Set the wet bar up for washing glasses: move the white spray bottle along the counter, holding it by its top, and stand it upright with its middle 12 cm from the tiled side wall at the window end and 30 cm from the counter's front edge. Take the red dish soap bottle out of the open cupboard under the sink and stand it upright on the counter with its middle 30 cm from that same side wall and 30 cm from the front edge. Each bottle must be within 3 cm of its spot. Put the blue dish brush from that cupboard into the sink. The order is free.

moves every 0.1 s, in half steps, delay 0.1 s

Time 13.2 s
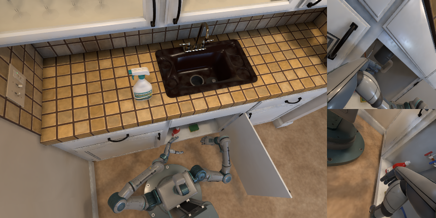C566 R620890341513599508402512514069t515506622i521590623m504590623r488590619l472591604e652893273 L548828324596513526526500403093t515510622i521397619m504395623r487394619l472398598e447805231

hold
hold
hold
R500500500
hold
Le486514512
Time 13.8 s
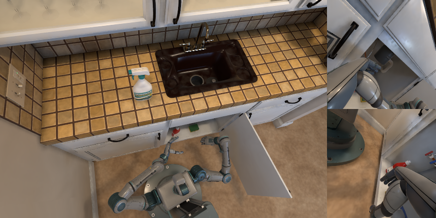C566 R620891341513599508402512514069t515506622i521590623m504590623r488590619l472591604e652893272 L548829324596513526526501403093t515510622i521397619m504395623r487394619l472398598e447806231

Le475526521
L498500501499500498500e472530524
L498500501e472530524
Le473532526
Le473536526
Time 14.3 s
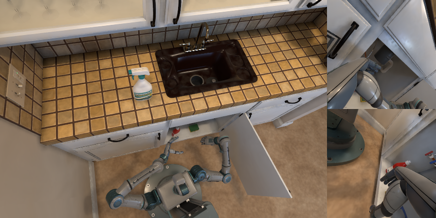C566 R620891341513599508402512514069t515506622i521590623m504590623r488590619l472591604e652893273 L548829324596512526526500403093t515510622i521397619m504395623r487394619l472398598e442812236

Le474538528
L498500501e475540530
Le476544531
Le477548533
Le482548533
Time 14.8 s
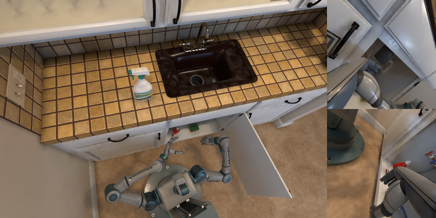C566 R620891341513599508402512514069t515506622i521590623m504590623r488590619l472591604e652893273 L548829324596513525526500403093t515510622i521397619m504395623r487394619l472398598e435822244

L499500503e483552535
Le485554535
Le488556536
L500502500e491560537
Le494566540
